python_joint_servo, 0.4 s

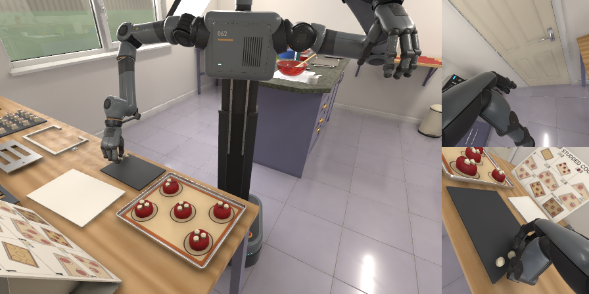R joints -40 82 -15 111 11 -10 61, 360 -457 12, 0 1 -100, 100 9 0, 7, tips 17 29 108, 25 62 110, 6 43 75, -13 40 66. L joints 1 80 33 137 77 -99 53, 440 358 445, 0 -2 -100, -97 -24 0, 96, tips 17 13 122, 29 -106 123, 6 -107 125, -18 -107 121. Torso joints 802. Base. Camera 1081 56 572, -84 -11 -53, -14 99 2
right.servo_j([-0.705, 1.427, -0.261, 1.929, 0.199, -0.170, 1.062])
right.gripper.move(0.007)
right.move_thumb(0.017, 0.029, 0.108)
right.move_index(0.025, 0.062, 0.110)
right.move_middle(0.006, 0.043, 0.075)
right.move_ring(-0.013, 0.040, 0.066)
left.servo_j([0.016, 1.401, 0.576, 2.398, 1.341, -1.734, 0.925])
left.gripper.move(0.096)
left.move_thumb(0.017, 0.013, 0.122)
left.move_index(0.029, -0.106, 0.123)
left.move_middle(0.006, -0.107, 0.125)
left.move_ring(-0.018, -0.107, 0.121)
torso.move(0.802)
base.move(0.000, 0.000, 0.000)

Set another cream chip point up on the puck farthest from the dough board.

right.servo_j([-0.678, 1.409, -0.287, 1.917, 0.194, -0.175, 1.052])
right.gripper.move(0.002)
right.move_thumb(0.017, 0.030, 0.108)
right.move_index(0.024, 0.054, 0.109)
right.move_middle(0.006, 0.043, 0.074)
left.servo_j([0.016, 1.401, 0.575, 2.398, 1.341, -1.733, 0.926])
